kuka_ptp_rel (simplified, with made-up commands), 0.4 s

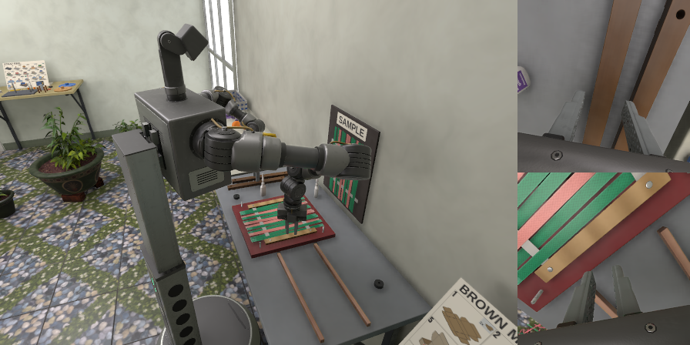R joints 81 34 -123 126 -62 -27 -50, 346 -245 92, 0 0 -100, 73 -69 0, 21. L joints 79 28 -118 88 -56 -9 131, 504 245 50, 0 0 -100, 33 94 0, 46. Torso joints 930. Base. Camera -263 -936 908, 48 72 -51, 82 -57 -3

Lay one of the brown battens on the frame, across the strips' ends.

R: PTP_REL {A1 -0.01, A2 0.10, A3 0.01, A4 -0.08, A5 0.07, A6 0.05, A7 -0.19}
L: PTP_REL {A1 -1.96, A2 -1.00, A3 -0.18, A4 -2.97, A5 1.36, A6 -0.12, A7 -1.62}
